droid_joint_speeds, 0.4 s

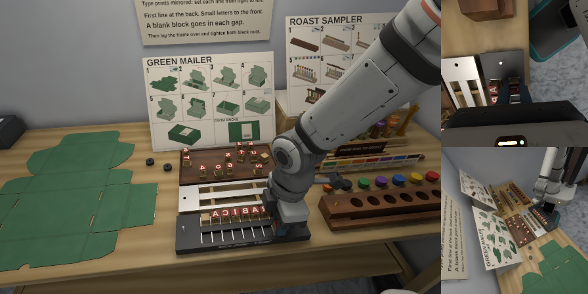R joints 6 11 141 0 28 -62, 380 -33 40, 0 0 -100, -83 55 0, 18. Torso joints 419. Base. Camera 226 261 521, 60 -49 -63, -64 -77 -1

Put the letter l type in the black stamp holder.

[0.00, -0.01, 0.00, 0.00, 0.01, 0.00, 0.75, 0.000, 0.000, 0.000, 0.000]
